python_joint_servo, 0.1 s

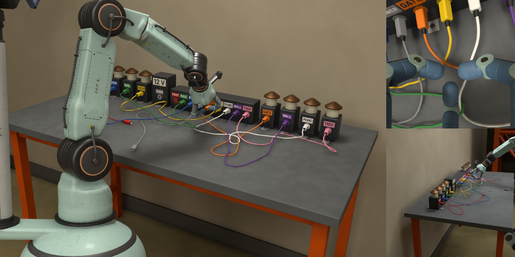R joints 52 3 114 64 34 70, 427 -347 70, 61 -18 -77, -78 -28 -56, 17, tips 0 -17 133, 15 9 133, -14 8 133. Torso joints 17. Base. Camera -1051 -278 582, 93 -1 -37, -1 -100 2
arm.servo_j([0.912, 0.048, 1.998, 1.123, 0.596, 1.216])
arm.gripper.move(0.017)
arm.move_thumb(0.000, -0.017, 0.133)
arm.move_index(0.015, 0.009, 0.133)
arm.move_middle(-0.014, 0.008, 0.133)
torso.move(0.017)
base.move(0.000, 0.000, 0.000)

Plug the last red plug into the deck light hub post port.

arm.servo_j([0.888, 0.034, 1.972, 0.987, 0.674, 1.079])
arm.move_thumb(0.000, -0.017, 0.132)
arm.move_middle(-0.015, 0.008, 0.133)
